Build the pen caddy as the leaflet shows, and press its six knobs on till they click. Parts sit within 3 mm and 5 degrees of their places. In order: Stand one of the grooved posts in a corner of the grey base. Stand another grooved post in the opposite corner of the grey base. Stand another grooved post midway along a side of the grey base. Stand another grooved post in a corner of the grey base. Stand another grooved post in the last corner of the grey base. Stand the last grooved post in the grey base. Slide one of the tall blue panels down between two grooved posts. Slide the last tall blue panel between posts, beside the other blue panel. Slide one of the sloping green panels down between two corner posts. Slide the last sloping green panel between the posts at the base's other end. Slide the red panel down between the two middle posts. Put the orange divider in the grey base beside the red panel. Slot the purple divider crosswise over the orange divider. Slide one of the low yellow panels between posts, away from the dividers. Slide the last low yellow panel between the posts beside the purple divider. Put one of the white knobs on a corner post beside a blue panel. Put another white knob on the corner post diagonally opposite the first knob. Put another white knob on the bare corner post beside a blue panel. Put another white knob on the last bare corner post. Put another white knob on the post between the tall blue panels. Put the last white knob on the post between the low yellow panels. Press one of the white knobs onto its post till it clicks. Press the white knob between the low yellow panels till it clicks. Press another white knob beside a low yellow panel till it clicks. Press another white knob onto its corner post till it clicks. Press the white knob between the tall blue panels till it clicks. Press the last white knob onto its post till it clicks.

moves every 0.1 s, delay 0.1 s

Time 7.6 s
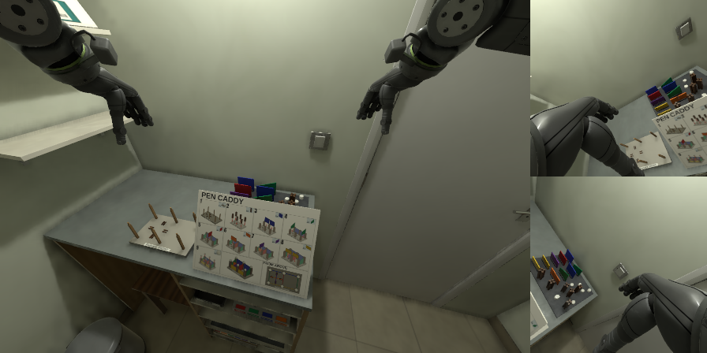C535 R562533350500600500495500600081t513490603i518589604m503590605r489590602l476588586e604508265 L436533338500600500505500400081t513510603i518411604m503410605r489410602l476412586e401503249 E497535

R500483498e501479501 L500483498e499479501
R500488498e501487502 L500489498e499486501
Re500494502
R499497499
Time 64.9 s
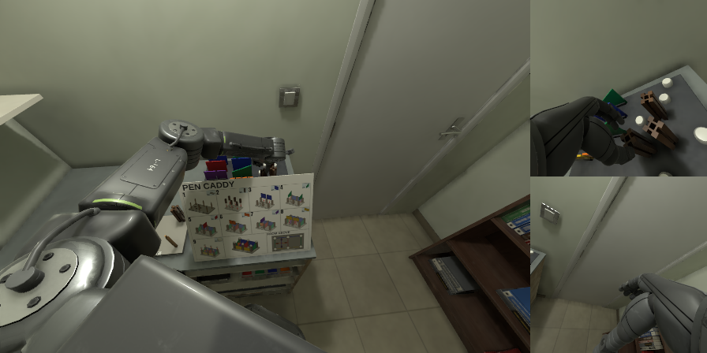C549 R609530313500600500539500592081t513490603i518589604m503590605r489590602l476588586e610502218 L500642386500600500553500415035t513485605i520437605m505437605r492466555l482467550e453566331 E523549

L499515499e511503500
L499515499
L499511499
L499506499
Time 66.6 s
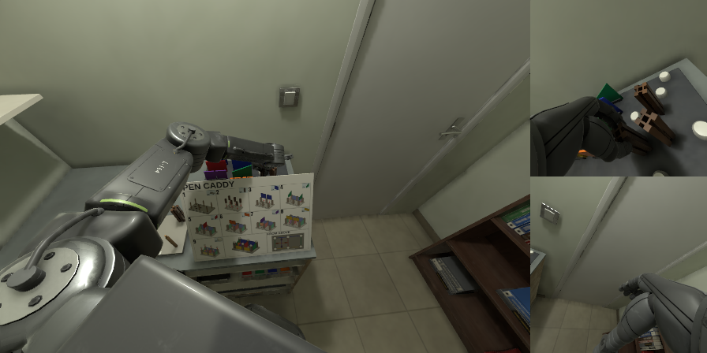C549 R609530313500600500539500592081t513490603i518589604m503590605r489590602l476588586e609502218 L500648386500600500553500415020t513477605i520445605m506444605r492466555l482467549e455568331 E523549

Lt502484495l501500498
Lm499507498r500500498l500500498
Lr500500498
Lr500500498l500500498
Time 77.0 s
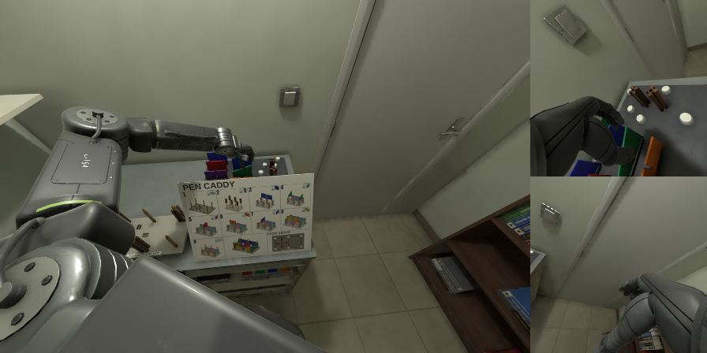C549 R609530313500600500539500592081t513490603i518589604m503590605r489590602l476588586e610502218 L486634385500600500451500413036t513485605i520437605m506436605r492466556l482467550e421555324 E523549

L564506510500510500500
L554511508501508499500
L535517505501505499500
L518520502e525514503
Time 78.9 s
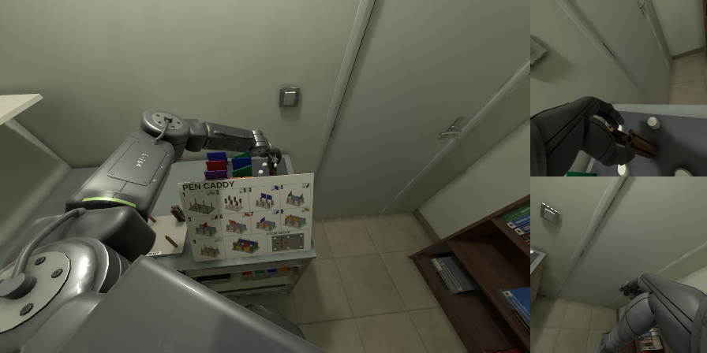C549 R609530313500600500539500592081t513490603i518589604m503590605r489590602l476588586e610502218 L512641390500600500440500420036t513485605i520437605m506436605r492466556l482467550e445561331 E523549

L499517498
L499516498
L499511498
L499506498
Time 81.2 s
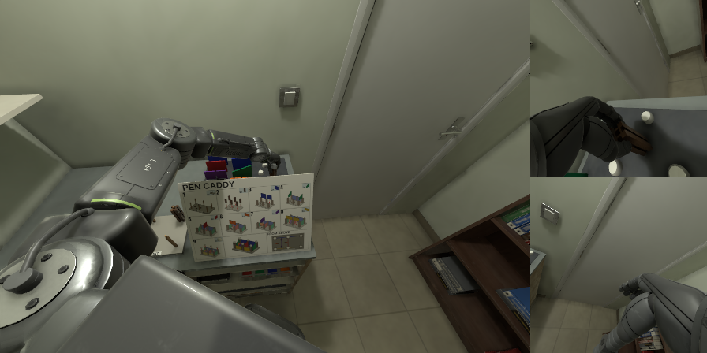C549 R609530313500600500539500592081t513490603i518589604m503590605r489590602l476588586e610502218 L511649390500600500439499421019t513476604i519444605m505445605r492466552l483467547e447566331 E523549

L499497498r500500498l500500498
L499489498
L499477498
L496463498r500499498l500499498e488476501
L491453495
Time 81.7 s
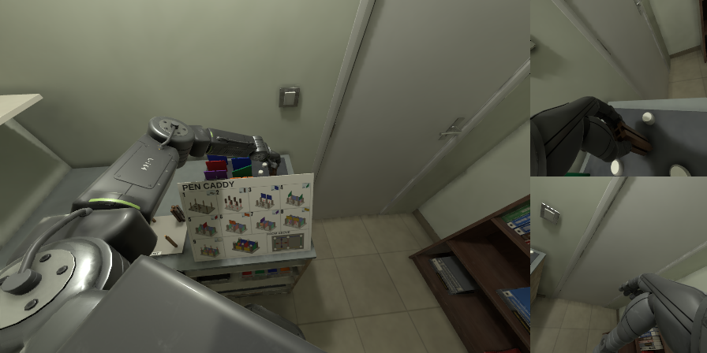C549 R609530313500600500539500592081t513490603i518589604m503590605r489590602l476588586e610502218 L511646390500600500439500421019t513476604i519444605m505445605r492466550l482467545e446564331 E523549

L475455490500501500500
L459464485500502500500
L444475481500503500500t500486496r499499499l500499500
L436481478500504500500
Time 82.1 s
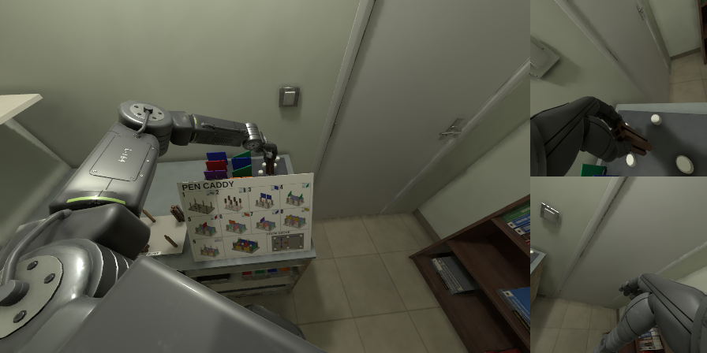C549 R609530313500600500539500592081t513490603i518589604m503590605r489590602l476588586e609502218 L505632388500600500438500421019t513476604i519444605m505445605r492465548l482466543e436555329 E523549

L432485476499504500500e440489472
L431487476499504500500e442491468
L431488475499503500500e443497463
L431487475499503500500e443505457
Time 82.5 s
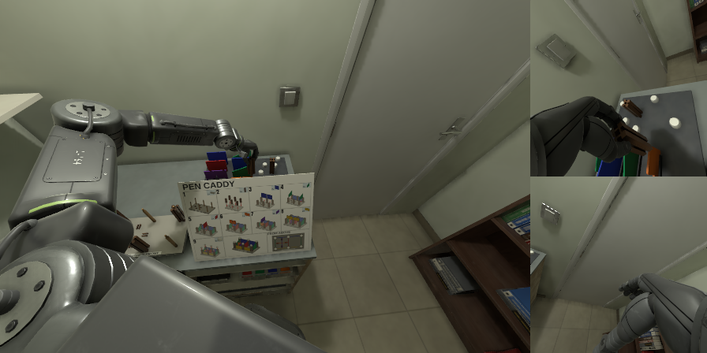C549 R609529313500600500539500592081t513490603i518589604m503590605r489590602l476588586e610502218 L485626381500600500435500424019t512476604i519445605m505444605r491465547l482465543e416550321 E523549

L431487475499504500500
L430487476500504500500
L430487476500504500500
L431487476500504501500
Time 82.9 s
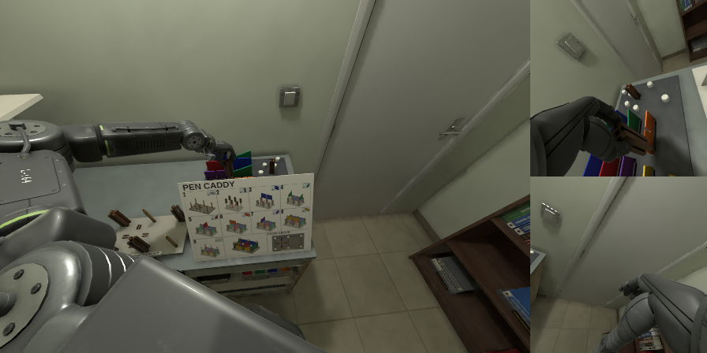C549 R609530313500600500539500592081t513490603i518589604m503590605r489590602l476588586e610502218 L462623374500600500432500426019t512476604i519445605m505444605r491465547l482465543e398553306 E523549

L431487476499504501500
L431486476499504500500
L431486476499504500500
L432487476500504500500e483514454
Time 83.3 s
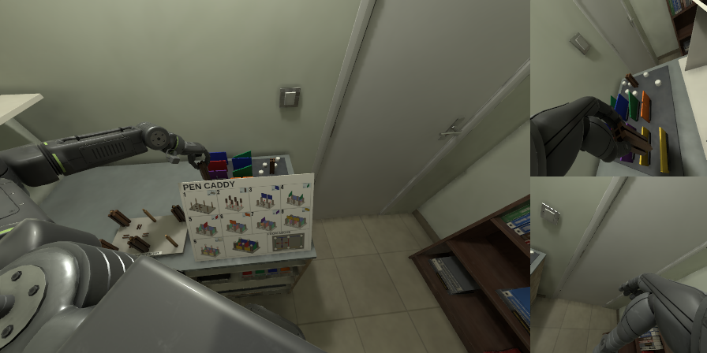C549 R609530314500600500539500592081t513490603i518589604m503590605r489590602l476588586e610502218 L440618367500600500429500429019t512476604i519445605m505444605r491465547l482465543e387556289 E523549

L435487474500505500500e486512457
L440488472500506500500e490514461
L450490468500508501500
L459490465500510501500
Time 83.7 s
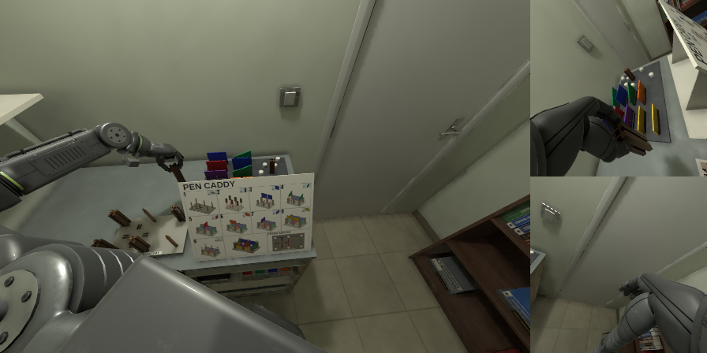C548 R609530314500600500539500592081t513490603i518589604m503590605r489590602l476588586e610502219 L419614359500600500426500433019t512476604i519445605m505444605r491465547l482465543e381560274 E523549

L472492460499512501500
L482493456499514500500
L494495451499517500500
L504496447500519500500
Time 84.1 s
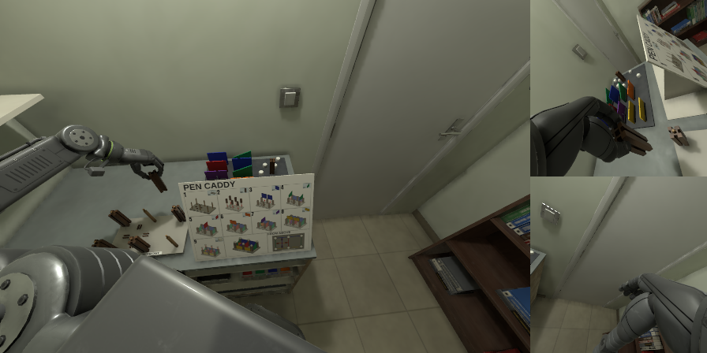C548 R609530314500600500539500592081t513490603i518589604m503590605r489590602l476588586e610502219 L408612347500600500418500443019t512476604i519445605m505444605r491465547l482465543e380563263 E523549

L515497443500522500500e499496464
L522498439499524500500e500487465
L527499438499525500500e500477466
L529500438499524500500e502477469
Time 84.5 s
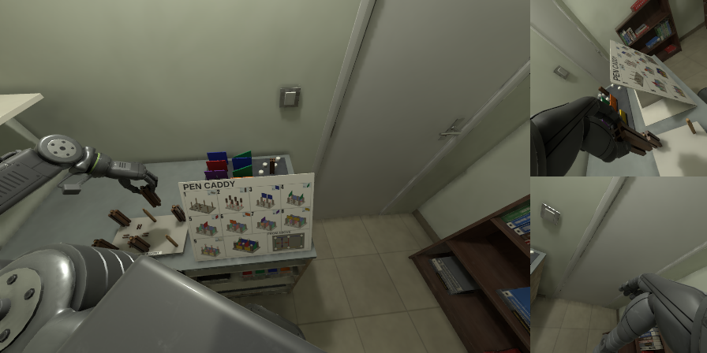C548 R609530314500600500539500592081t513490603i518589604m503590605r489590602l476588586e610502219 L411611330500600501407500463019t512476604i519445605m505444605r491465547l482465543e380563251 E523549

L526507447499521500500e502483473
L520514458499516500500
L512520473499510500500
L506521486
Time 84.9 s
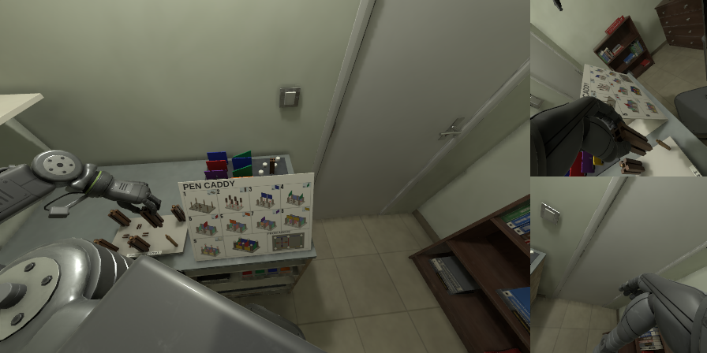C548 R609530314500600500539500592081t513490603i518589604m503590605r489590602l476588586e610502219 L419612313499600501401499486019t512476604i519445605m505444605r491465547l482465543e380557242 E523549

L502515494
L500508498500501499500
hold
hold
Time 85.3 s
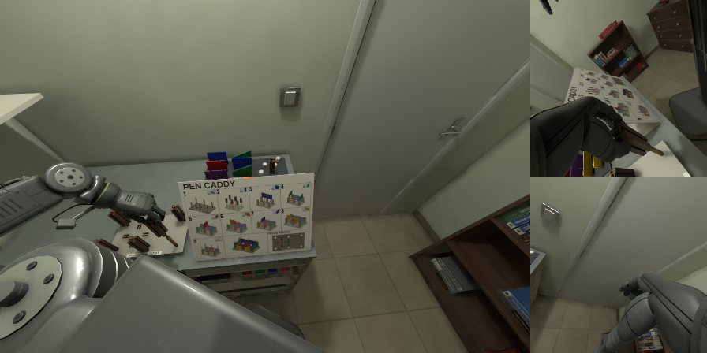C548 R609530314500600500539500592081t513490603i518589604m503590605r489590602l476588586e610502219 L421618310499600500400499490019t512476604i519445605m505444605r491465547l482465543e380557241 E523549

Lt502487496r500499499
hold
hold
hold
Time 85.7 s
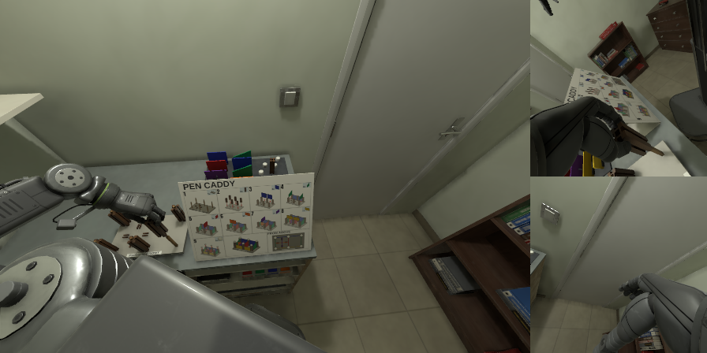C548 R609530314500600500539500592081t513490603i518589604m503590605r489590602l476588586e610502219 L421618310500600500400500491019t512476604i519445605m505445605r491464547l482465543e380557241 E523549

L501500499
hold
hold
hold
L500503499
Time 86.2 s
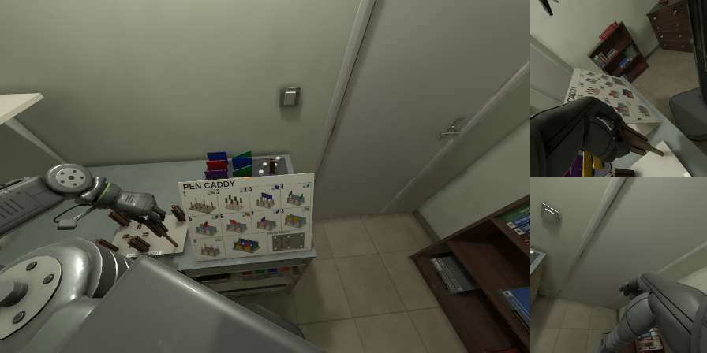C548 R609530314500600500539500592081t513490603i518589604m503590605r489590602l476588586e610502219 L421618310500600500400500490019t513476604i519445605m505445605r491464547l482465543e380557241 E523549

L501506499500499499500
L501509499
L500512498
L500519498
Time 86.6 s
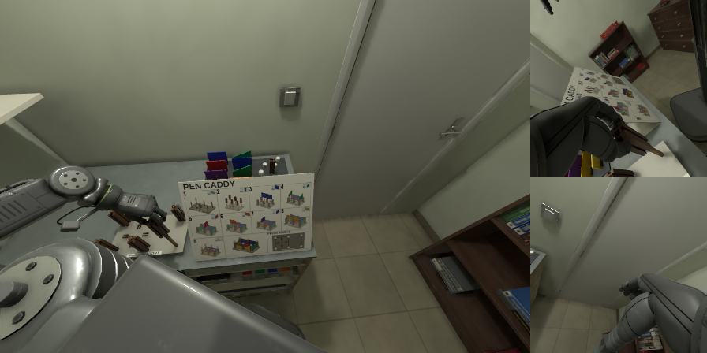C548 R609530314500600500539500592081t513490603i518589604m503590605r489590602l476588586e610502219 L421621310501600500401501490019t513476604i519445605m505445605r491464547l482465543e380557241 E523549

L500527498
L500535499
L500540499e499510513
L500543499e499511515
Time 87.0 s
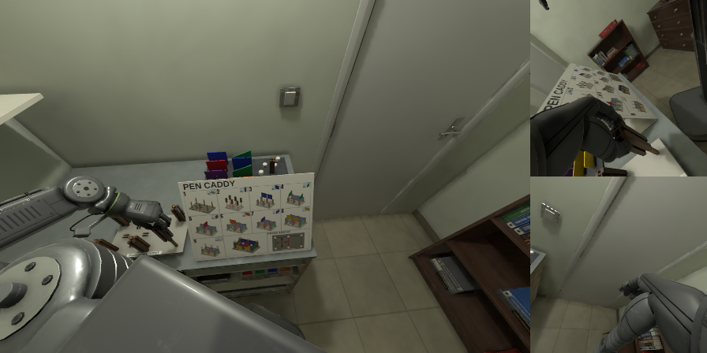C548 R609530314500600500539500592081t513490603i518589604m503590605r489590602l476588586e610502219 L421630310501600500401501490019t513476604i519445605m505445605r491464547l482465543e380558244 E523549

L500542498e500514514
L500536498e500511513
L500527498e500508510
L500515498
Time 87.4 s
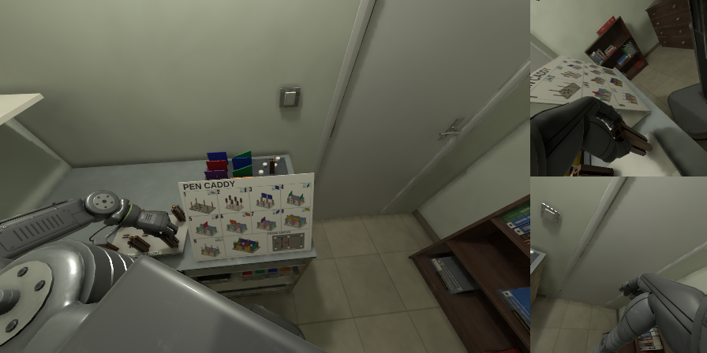C548 R609530314500600500539500592081t513490603i518589604m503590605r489590602l476588586e610502219 L421643310501600500401501490019t513476604i519445605m505445605r491464547l482465543e380562249 E523549

hold
hold
L500500499
Lt500487496
hold
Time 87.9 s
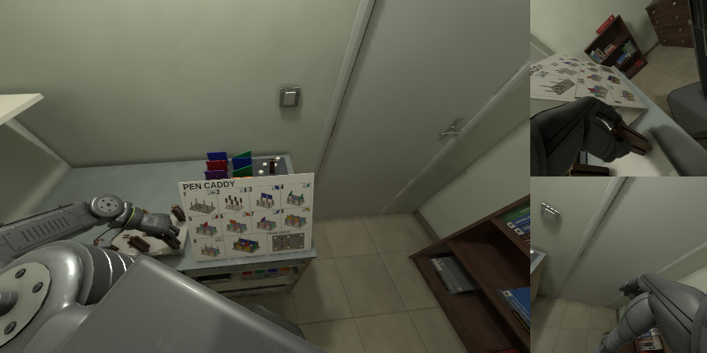C548 R609530314500600500539500592081t513490603i518589604m503590605r489590602l476588586e610502219 L421646310501600500401501490019t513476604i519445605m505445605r491464547l482465543e379563250 E523549

Lt500493498i500503499m500504498
L500499498t501500500i500499500m500500501
Lt501501500m500499500
Lt500501500i500498500m500498500
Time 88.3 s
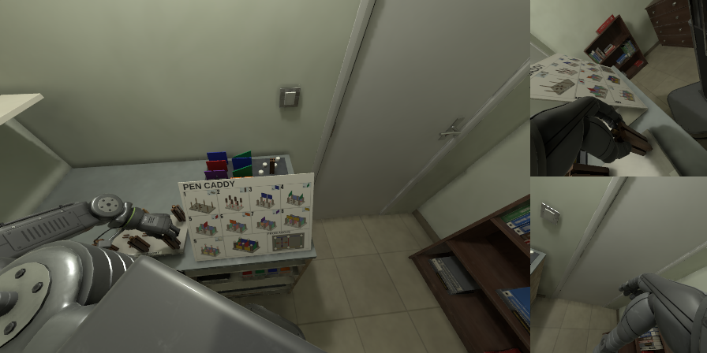C548 R609530314500600500539500592081t513490603i518589604m503590605r489590602l476588586e610502219 L421646310501600500401501490021t512478604i520444605m506444605r491464547l482465543e379563250 E523549

L500493499t500502500i500498500m500498499
L500483499t500503500i500497500m500497500
L499471502t500506500i500494500m500494500r500501503l500500501
L497461507500499500500l501502503
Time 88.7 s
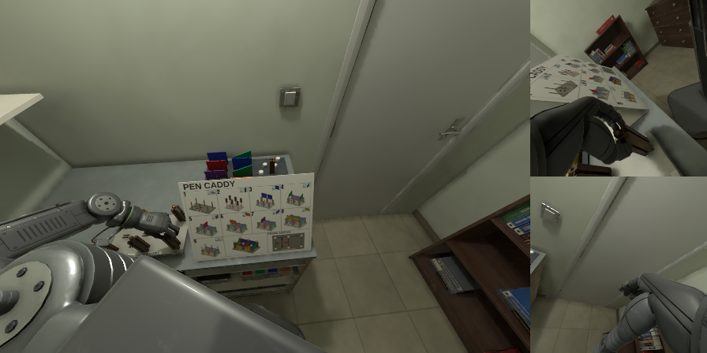C548 R609530314500600500539500592081t513490603i518589604m503590605r489590602l476588586e610502219 L421643310501600500401501490026t512480604i520441605m505441605r491464547l482465543e380563249 E523549

L492462520500496500500r500502506l500502504
L485472538500493500500t500502500r500500504l500501502
L479485554500490500500r500500503l500500501
L475493564500489500500r500500502l500500501
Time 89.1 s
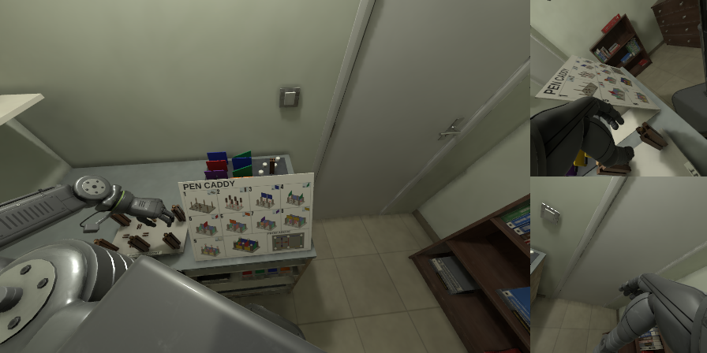C548 R609530314500600500539500592081t513490603i518589604m503590605r489590602l476588586e610502220 L418632318501600500401501485035t512484604i520437605m506437605r491465552l482467547e379560250 E523549

L474497568501488500500
L474499568501488500500r500500502
L478499566501487501500l501500501
L484499563501487501500r500500501l501500501
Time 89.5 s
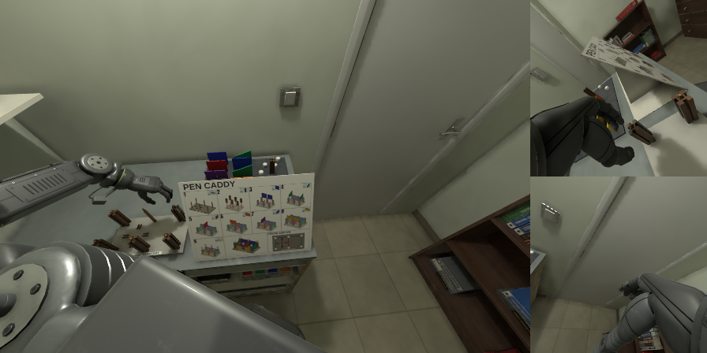C549 R609530314500600500539500592081t513490603i518589604m503590605r489590602l476588586e610502219 L410632339502600499404501472035t512485604i520437605m506437605r491466554l481467548e380561265 E523549

L493499559501486501500l501500501
L502499555501485501500r500501501l500500501
L512500551501484501500l500500502
L521500546501483501500
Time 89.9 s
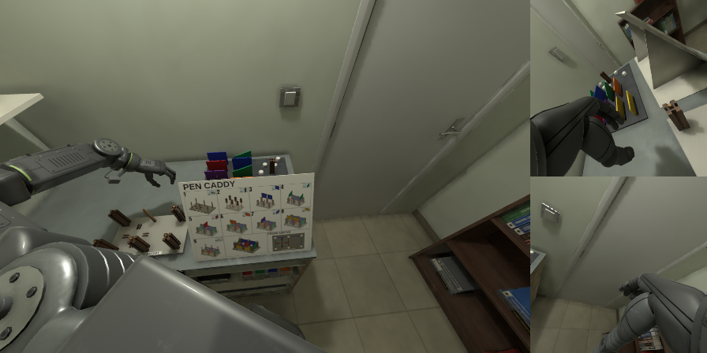C549 R609530314500600500539500592081t513490603i518589604m503590605r489590602l476588586e610502219 L407632359501600499409501458035t512485604i520437605m506437605r492466555l482467549e384558282 E523549

L531501541501483501500
L540501536501482501500
L550501532501482501500
L559500528501481500500e518498526
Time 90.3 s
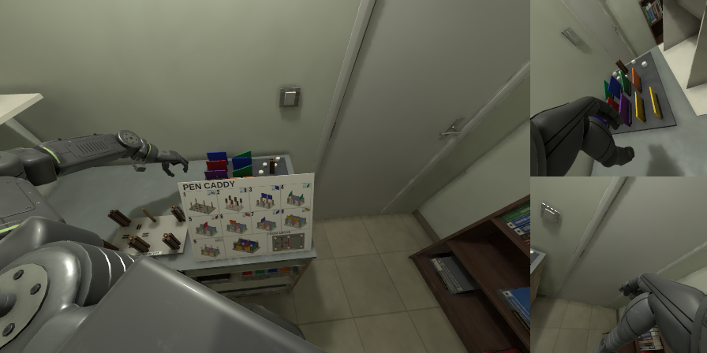C549 R609530314500600500539500592081t513490603i518589604m503590605r489590602l476588586e610502218 L417632372501600500419500441035t512485604i520437605m506437605r492466556l482467550e389556293 E523549

L566500525501481500500e520498527
L570500522501480500500e523499530
L573501521501480500500e528498534
L574501520501480499500e534498537
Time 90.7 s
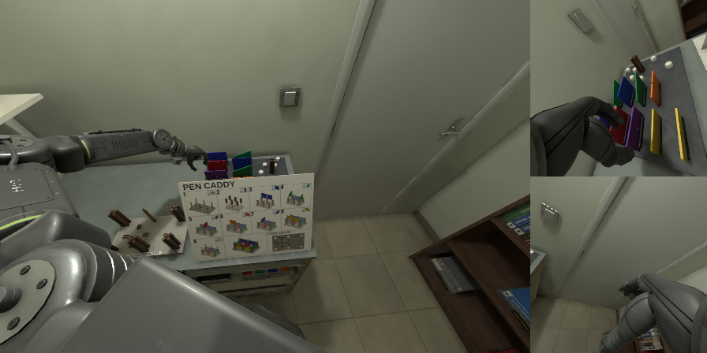C549 R609530314500600500539500592081t513490603i518589604m503590605r489590602l476588586e610502218 L437633381499600499434499425035t512485604i520437605m506437605r492466556l482467550e395555302 E523549

L574500521501480499500e541499540
L574500521501480499500
L574500521501480500500
L573501521501480500500
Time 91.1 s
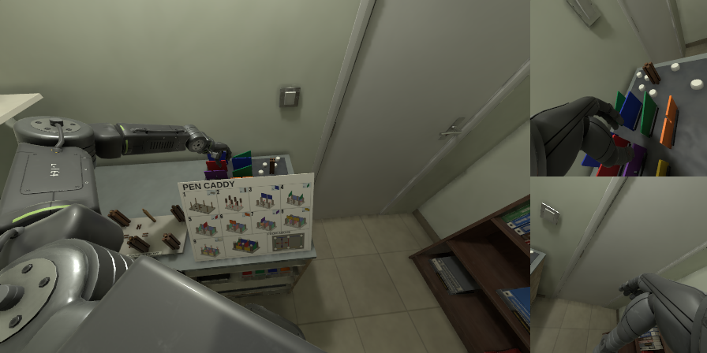C549 R609530314500600500539500592081t513490603i518589604m503590605r489590602l476588586e610502218 L461633388500600499452499412035t512485604i520437605m506437605r492466556l482467550e406554314 E523549

L572500521501480500500
L572500521501479500500
L572500520501479500500
L572501520501479500500e580512522
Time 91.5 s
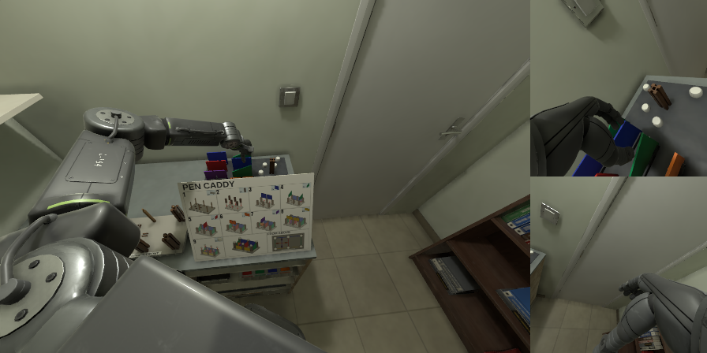C549 R609530313500600500539500592081t513490603i518589604m503590605r489590602l476588586e610502218 L484634396499600499473499404035t512485604i520437605m506437605r492466556l482467550e425556326 E523549

L567504519501481500500e581514515
L560508517501483500500e580518508
L545514512501487500500
L526520506
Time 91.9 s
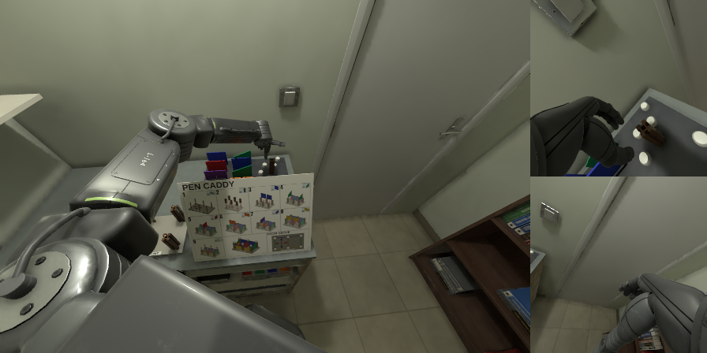C549 R609530313500600500539500592081t513490603i518589604m503590605r489590602l476588586e609502218 L506636402499600499493499400035t512485604i520437605m506437605r492466556l482467550e449561331 E523549

L510519502
L501513500
hold
hold
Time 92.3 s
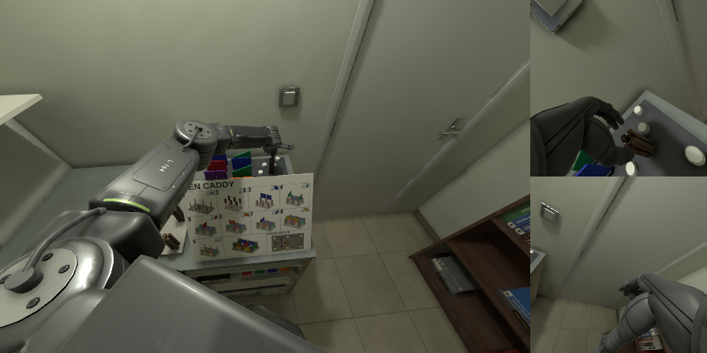C549 R609530313500600500539500592081t513490603i518589604m503590605r489590602l476588586e609502218 L511641403499600500498500400035t512485604i520437605m506437605r492466556l482467550e460566331 E523549

hold
hold
L499503498500500499500
L498508498
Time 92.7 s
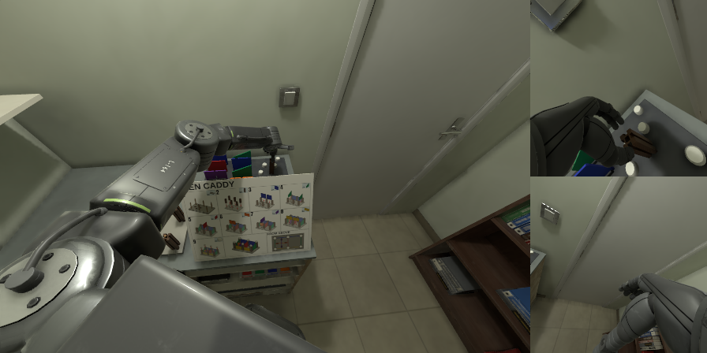C549 R609530313500600500539500592081t513490603i518589604m503590605r489590602l476588586e609502218 L511642403499600500498500400035t512485604i520437605m506437605r492466556l482467550e461567330 E523549

L497513499
L498516499
L499514499
L499511498
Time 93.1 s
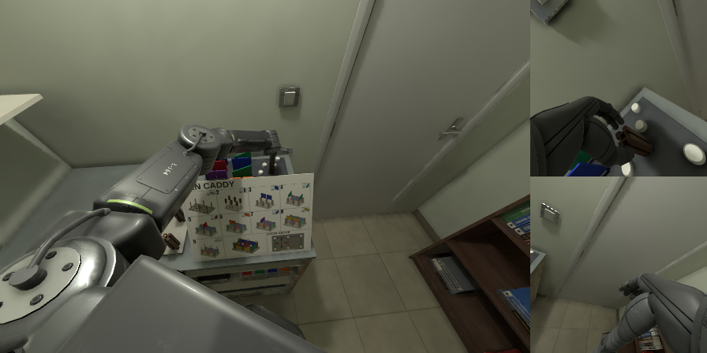C549 R609530313500600500539500592081t513490603i518589604m503590605r489590602l476588586e610502218 L510646404500600500498500400035t512485604i520437605m506437605r492466556l482467550e462569330 E523549

hold
L499502498
hold
hold
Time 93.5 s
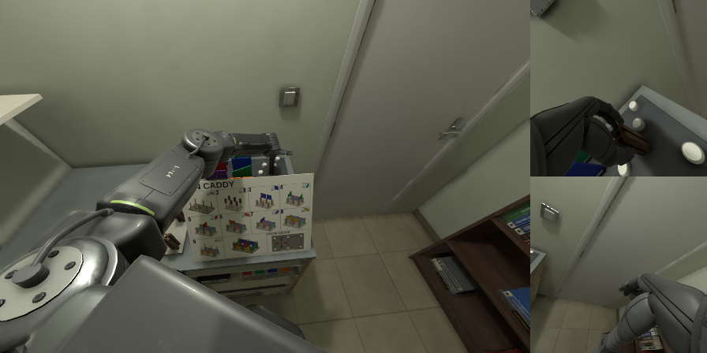C549 R609530313500600500539500592081t513490603i518589604m503590605r489590602l476588586e609502218 L510648403500600500498500400035t512485604i520437605m506437605r492466556l482467550e463571329 E523549

hold
hold
hold
L498499498
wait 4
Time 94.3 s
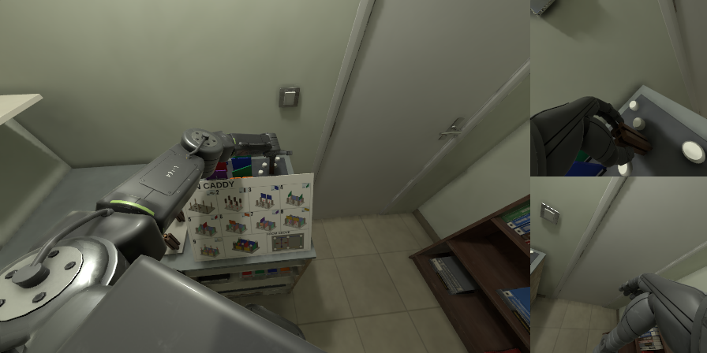C549 R609530313500600500539500592081t513490603i518589604m503590605r489590602l476588586e609502218 L510648403500600500498500400035t512485604i520437605m506437605r492466556l482467550e463571329 E523549

Lt500495500i500504500m500505500
L499500498
Lm500505500
Lt500496500i500504500m500505500
Lt500497500m500505500
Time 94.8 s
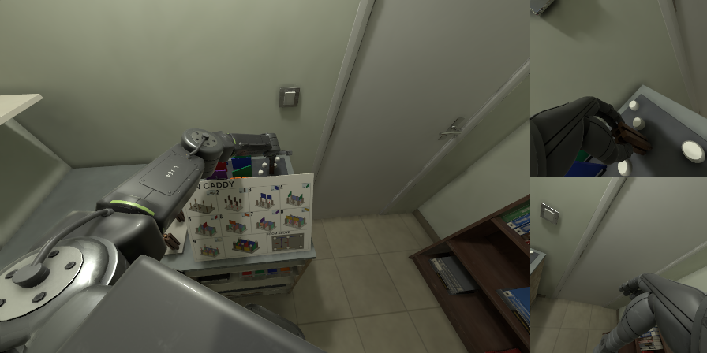C549 R609530313500600500539500592081t513490603i518589604m503590605r489590602l476588586e609502218 L510648403500600500498500400027t512480604i520440605m505442605r492466556l482467550e462571329 E523549

Lt500497500i500503500m500505500
Lt500499500i500503500m500501500
L499498499t500501500i500503501
L499489499i500504501m500499500
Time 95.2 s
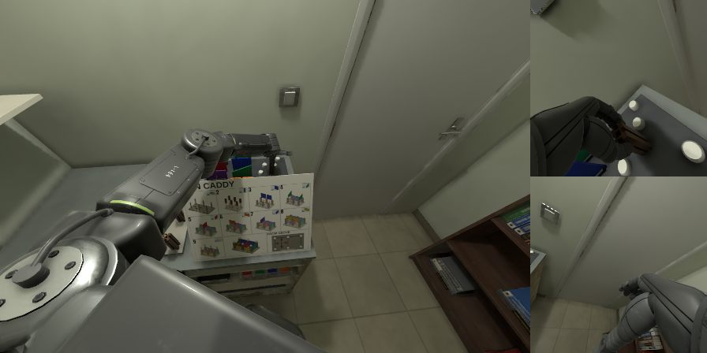C549 R609530313500600500539500592081t513490603i518589604m503590605r489590602l476588586e609502218 L510648403500600500498500400022t513479605i520444605m506444606r492466556l482467550e462572329 E523549

L499478499i500505500
L499460499i500507500e488475506
L497447498t501495499i500503499m500503499e483467507
L491443493t501488497i499504498m500505498r500500498l500500498e475462506
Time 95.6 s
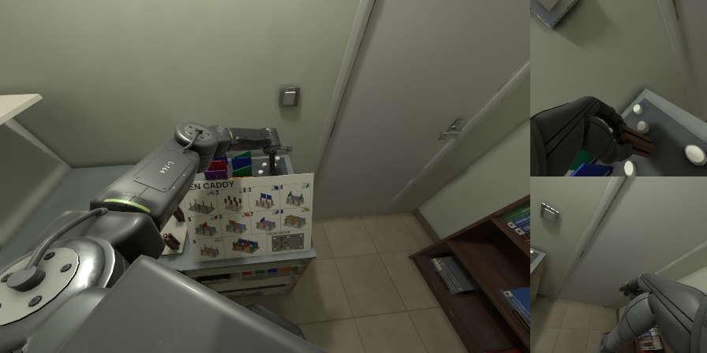C549 R609530313500600500539500592081t513490603i518589604m503590605r489590602l476588586e609502218 L510641403500600500498500400023t512481605i520448606m506444606r492466556l482467550e460568330 E523549

L481448488t502482495i499506497m499508497
L466462479499499500500i499508497r500500497l501500498
L452476471l501499498
L442486466499498500500t501486497r500500498
